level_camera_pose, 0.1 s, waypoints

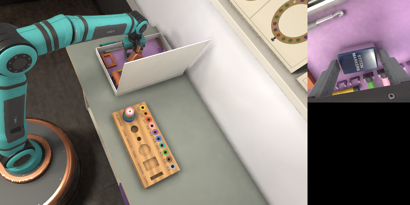R 52 931 788, 0 100 0, 94 0 34, 68. Camera 1743, 16 87 47, 98 -18 0
R513733447500600500594500534068

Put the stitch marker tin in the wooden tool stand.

R513733447500600500594499534028
